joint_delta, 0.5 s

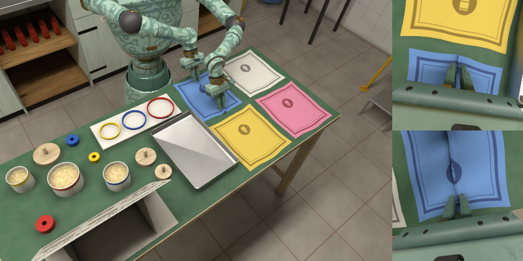R joints 109 -16 -118 89 -128 73 -99, 442 143 856, 41 9 -91, 22 -98 0, 12. L joints 78 29 -75 81 77 -94 -88, 645 186 856, 41 8 -91, 21 -98 1, 12. Torso joints 274. Base. Camera 1462 -313 1905, -55 26 -80, 36 93 5

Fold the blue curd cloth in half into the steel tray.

R497500498497500498498496 L496500500500495508499495 B500500500
